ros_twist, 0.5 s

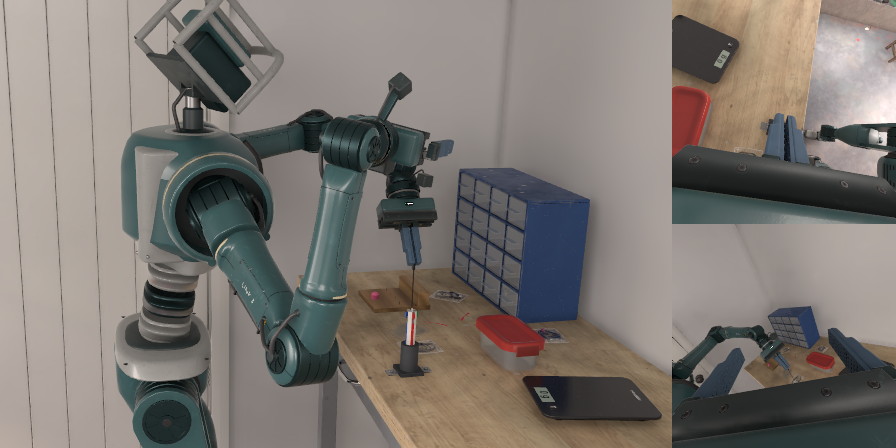R 319 -362 1401, 67 74 -7, 73 -67 -15, 110. L 448 -78 1117, 0 -58 -81, -100 2 -1, 3. Base. Camera -115 -1514 1576, 26 93 -25, 96 -26 3

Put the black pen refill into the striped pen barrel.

right_twist: {linear: {x: 0.000, y: 0.000, z: 0.000}, angular: {x: 0.00, y: 0.00, z: 0.00}}
right_gripper: {position: 0.110}
left_twist: {linear: {x: 0.000, y: 0.000, z: -0.010}, angular: {x: 0.00, y: 0.00, z: 0.00}}
left_gripper: {position: 0.000}
cmd_vel: {linear: {x: 0.000, y: 0.000}, angular: {z: 0.000}}
